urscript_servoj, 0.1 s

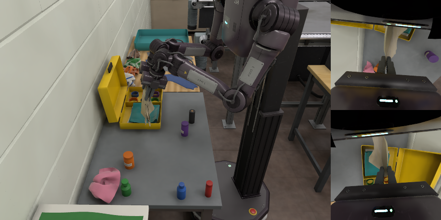R joints 2 7 -20 110 -8 -91 -60, 491 -116 232, 34 0 -94, 94 -2 34, 10. L joints 17 4 -47 97 21 -92 -65, 494 -12 233, 34 -1 -94, -94 2 -34, 4. Torso joints 929. Base. Camera 588 1013 905, -14 -80 -59, -98 18 -2
servoj([0.0362, 0.1209, -0.3502, 1.9183, -0.1408, -1.5850, -1.0406]) # right
rq_move(232) # right
servoj([0.2975, 0.0729, -0.8200, 1.7011, 0.3617, -1.6078, -1.1276]) # left
rq_move(245) # left
set_torso([0.929])
set_base([0.000, 0.000, 0.0000])

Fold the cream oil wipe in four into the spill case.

servoj([0.0368, 0.1232, -0.3533, 1.9195, -0.1400, -1.5861, -1.0380]) # right
rq_move(243) # right
servoj([0.2961, 0.0743, -0.8198, 1.7041, 0.3618, -1.6076, -1.1281]) # left
rq_move(240) # left
set_base([-0.001, 0.000, -0.0907])
